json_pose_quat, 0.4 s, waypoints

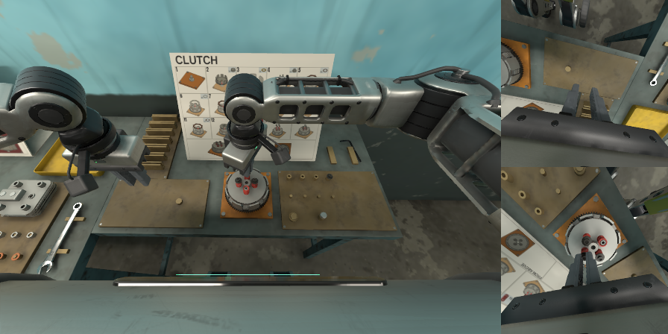R 354 8 95, 0 0 -100, -89 46 0, 8. L 306 250 133, 0 0 -100, 1 100 0, 22. Base. Head 0 57. Camera 109 0 490, 54 0 -84, 0 -100 0
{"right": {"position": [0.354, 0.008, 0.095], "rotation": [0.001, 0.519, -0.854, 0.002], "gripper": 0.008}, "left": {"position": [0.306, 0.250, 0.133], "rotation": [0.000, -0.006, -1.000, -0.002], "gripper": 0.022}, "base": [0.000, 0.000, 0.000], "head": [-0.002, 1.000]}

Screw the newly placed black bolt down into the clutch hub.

{"right": {"position": [0.354, 0.008, 0.094], "rotation": [0.002, 0.101, -0.995, 0.002], "gripper": 0.000}, "head": [0.000, 0.998]}
